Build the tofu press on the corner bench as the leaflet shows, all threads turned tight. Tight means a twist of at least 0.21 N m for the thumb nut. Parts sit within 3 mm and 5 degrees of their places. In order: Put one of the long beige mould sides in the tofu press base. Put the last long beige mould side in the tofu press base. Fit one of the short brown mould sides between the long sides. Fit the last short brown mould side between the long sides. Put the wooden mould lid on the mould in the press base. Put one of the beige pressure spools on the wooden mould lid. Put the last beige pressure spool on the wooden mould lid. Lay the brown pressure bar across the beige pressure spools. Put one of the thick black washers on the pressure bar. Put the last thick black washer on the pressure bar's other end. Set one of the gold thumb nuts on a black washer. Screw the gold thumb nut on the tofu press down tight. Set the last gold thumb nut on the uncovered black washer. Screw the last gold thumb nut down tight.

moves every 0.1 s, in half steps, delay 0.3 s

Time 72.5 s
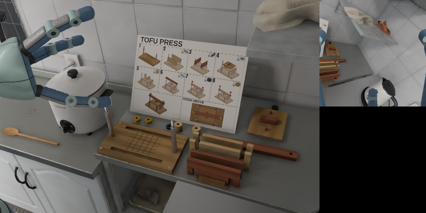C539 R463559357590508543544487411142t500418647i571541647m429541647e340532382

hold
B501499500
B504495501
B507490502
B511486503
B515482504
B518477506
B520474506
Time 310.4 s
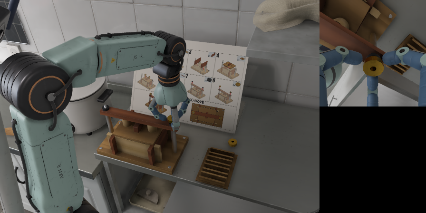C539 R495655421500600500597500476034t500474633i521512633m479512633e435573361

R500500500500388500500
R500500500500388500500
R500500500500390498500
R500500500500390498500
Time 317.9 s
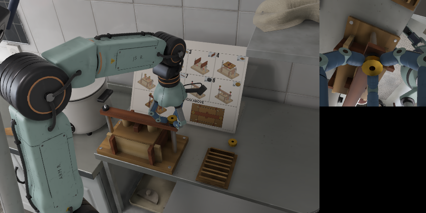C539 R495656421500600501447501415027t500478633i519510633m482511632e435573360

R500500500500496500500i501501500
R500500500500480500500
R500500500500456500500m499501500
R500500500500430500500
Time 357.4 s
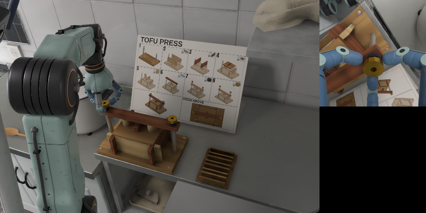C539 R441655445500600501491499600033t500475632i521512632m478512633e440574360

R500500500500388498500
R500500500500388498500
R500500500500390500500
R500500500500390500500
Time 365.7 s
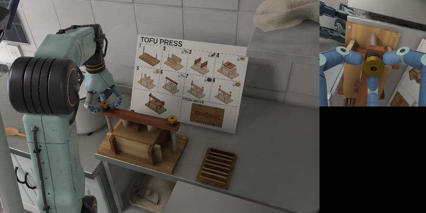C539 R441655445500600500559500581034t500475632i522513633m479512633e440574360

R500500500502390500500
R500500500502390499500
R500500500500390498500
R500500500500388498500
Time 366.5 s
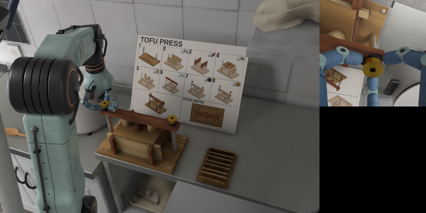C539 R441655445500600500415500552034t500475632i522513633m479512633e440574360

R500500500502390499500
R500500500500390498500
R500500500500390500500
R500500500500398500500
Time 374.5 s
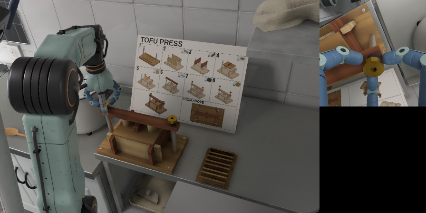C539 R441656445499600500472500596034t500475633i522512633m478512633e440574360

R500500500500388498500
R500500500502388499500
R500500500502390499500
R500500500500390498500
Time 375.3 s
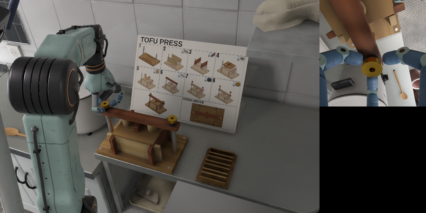C539 R441656445500600500407500463034t500475633i522512633m478512633e440574360

R500500500500430498500
R500500500500460500500
hold
hold
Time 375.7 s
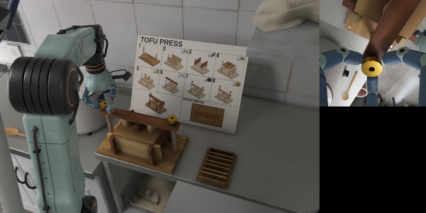C539 R441656445500600500459500409034t500475633i522512633m478512633e440574360

Rt500504500i496498500m504499500
Rt500505500i495498500m505498500
Rt500505500i495497500
Rt500499500i495497500m505497500
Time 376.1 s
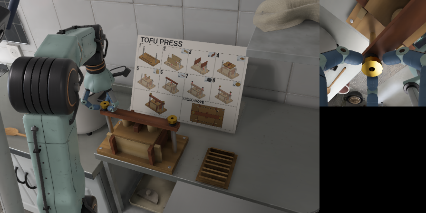C539 R441656445499600500476500403034t500475633i522512633m478512633e440574360

Rt500500499i498499499m502499499
Rt500506496i491495494m509495494
R500500500t500512493i485492489m514492489
Rt500514492i483490486m517490487
Rt500510495i487493491m513492491
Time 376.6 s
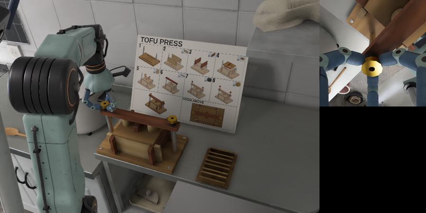C539 R441656445499600500476500403026t500477633i517510634m482510634e440574360

R500498500500518500500t500508495i489494492m511493492
R500498500500542500500
R500498500500570500500
R500498500498594500500
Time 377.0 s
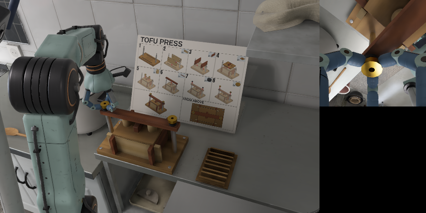C539 R441656445499600500476500403022t500480632i516509632m483509632e440574360

R500498500498606501500i488494492m512492492
R500498500500610502500t500510494i486493490m514491490
R500498500500610500500t500511494i484492489m515490489
R500498500498610500500i484492488m516490488
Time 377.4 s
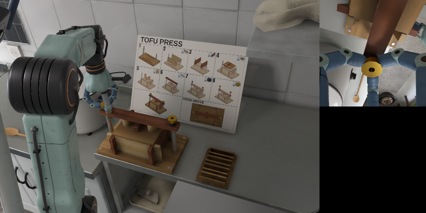C539 R441656445500600500433500426023t500480632i516509632m483510632e440574360

R502498500498610501500t500511493
R502498500498610501500
R502498499500610502500
R502498499500610502500
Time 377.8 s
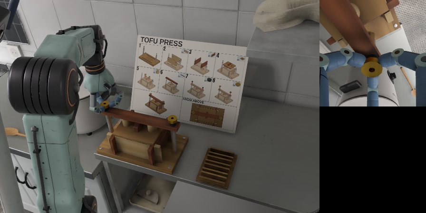C539 R440656445500600500400500499022t500480632i516509632m483510632e440574360

R502498499498612501500
R502498499498612501500
R502498499500610500500
R502498499500608500500
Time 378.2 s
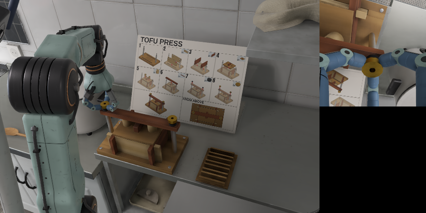C539 R440656446500600500430499572022t500481631i516509632m483510632e440574360

R502498499498608501500
R501498496498610501500
R501498496500610502500
R501498496500610502500t500510494i482492487m515488488
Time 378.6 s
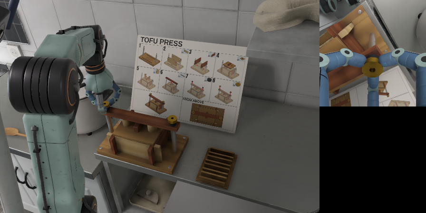C539 R440656446500600500505500600022t500481631i516509632m484510632e440574361

R501498496500596502500
R501498496500576500500
R501496496500568500500
R501498496500566502500
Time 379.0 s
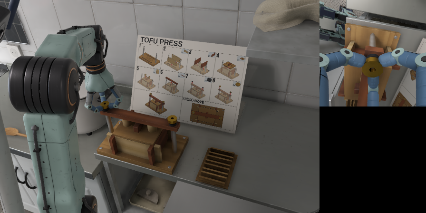C539 R440656446500600500577500564022t500481631i517509632m484510632e440574361

R499498496500564502500
R499496496500564500500
R499498496498566500500
R499498498500564500500
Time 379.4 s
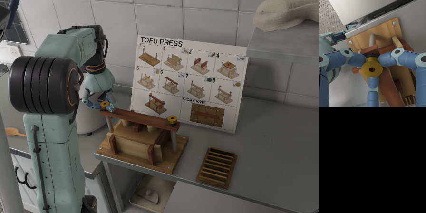C539 R441656446499600500599501516022t500480632i517508632m484510631e440574361

R499498498500564502500i481495487
R499498498500564502500
R499498498498566500500i480496487m512487489
R499498498500566500500
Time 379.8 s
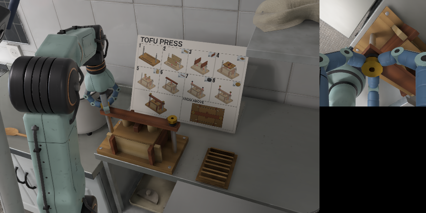C539 R441656446500600500595500468022t500480632i518507632m485511631e440574361

R498498500500552500500m510484489
R498498500500534500500
R500498500500524500500
R500500500500492500500
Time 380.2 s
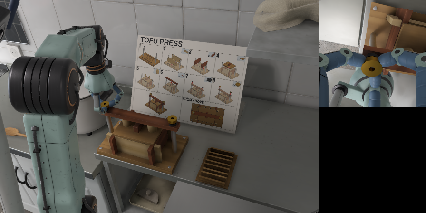C539 R441656445499600500570501428021t500480632i516508632m487512631e440574360

Ri482495488m508483489
hold
hold
hold
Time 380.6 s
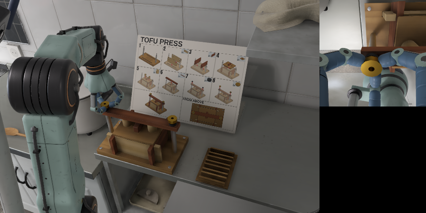C539 R441656445499600501561501420021t500479632i516508631m487512631e440574360

Rt500507497i490497495m506491495
Rt500501500i499499500m501499500
Rt500498500i501501500m499501500
Rt500496500i503502500m497501500
Rt500491500i507505499m490503499
Rt500489501i510507500m486504500
Rt500494501i508505501m489503501
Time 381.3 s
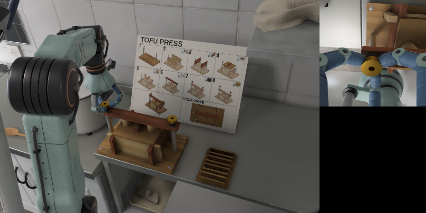C539 R441656445499600501563501422025t500477632i518509632m486513632e440574360

Rt500499500m494501501
R500488498
R500460494502500499500
R497440479509500498500
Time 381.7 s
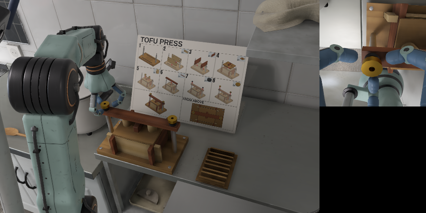C539 R441656445499600500563501422046t500468633i526515632m474516632e440574360

R493432455517500498500
R491436438524500496500
R492446436524500496500
R493458447521500497500
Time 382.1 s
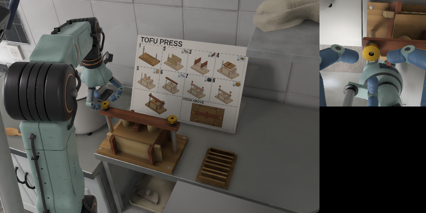C539 R440647442500600505563504422046t500469633i527516633m473516632e440574355

R493468461515500498500
R495478472511500499500
R499490487
hold
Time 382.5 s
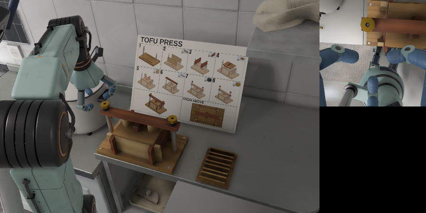C539 R439636430503597523563516424046t500469633i527516633m473516632e442576331

R500500502
hold
hold
hold
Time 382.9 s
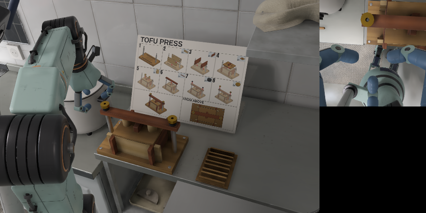C539 R438634428504597526563518424046t500469633i527516633m473516632e444578325

hold
hold
hold
hold
